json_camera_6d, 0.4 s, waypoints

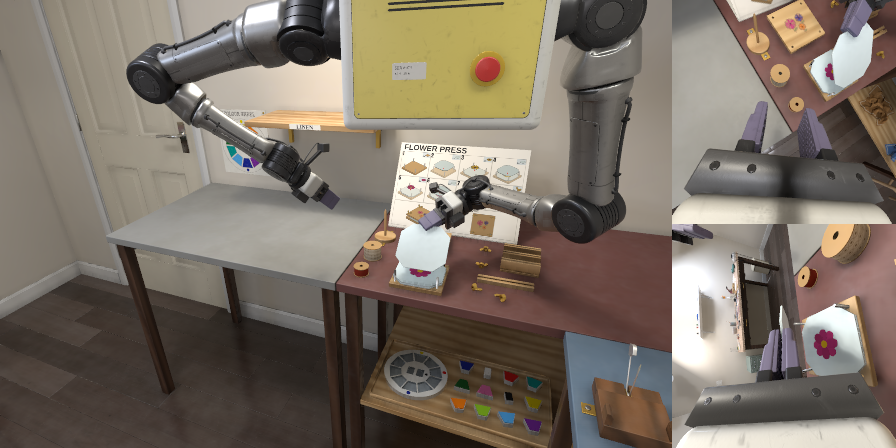R 246 2 1117, -86 51 -5, 25 49 83, 2. L -21 -68 1093, 65 47 59, 47 36 -81, 40. Base. Camera 633, -5 -90 -43
{"right": {"position": [0.246, 0.002, 1.117], "rotation": [-0.451, -0.701, 0.553, 0.251, 0.495, 0.832], "gripper": 0.002}, "left": {"position": [-0.021, -0.068, 1.093], "rotation": [0.595, -0.803, -0.015, 0.467, 0.361, -0.807], "gripper": 0.040}, "base": [0.000, 0.000, 0.000]}

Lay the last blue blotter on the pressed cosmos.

{"right": {"position": [0.241, 0.004, 1.117], "rotation": [-0.453, -0.691, 0.563, 0.252, 0.506, 0.825], "gripper": 0.000}, "left": {"position": [-0.020, -0.068, 1.093], "rotation": [0.595, -0.804, -0.015, 0.467, 0.361, -0.807], "gripper": 0.040}, "base": [0.000, 0.000, 0.000]}
